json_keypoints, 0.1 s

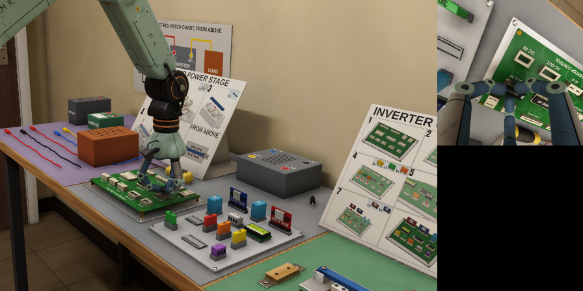R 484 79 37, 0 0 -100, 1 100 0, 16, tips 0 -15 132, 15 7 133, -14 7 133. Base. Camera -107 -766 451, 64 72 -28, 75 -65 5
{"arm": {"points": [484.7, 79.3, 157.0, 484.1, 60.8, 37.1, 484.3, 96.8, 36.9], "thumb": [0.0, -15.2, 131.5], "index": [15.1, 7.0, 132.7], "middle": [-14.4, 7.1, 132.8]}, "base": [0.0, 0.0, 0.000]}

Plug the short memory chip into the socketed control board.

{"arm": {"points": [485.6, 78.8, 154.0, 484.7, 67.8, 34.0, 485.6, 88.9, 33.9], "thumb": [0.0, -14.0, 130.8], "index": [10.1, 6.2, 129.9], "middle": [-9.3, 5.5, 129.8]}, "base": [-0.2, 0.0, 0.000]}
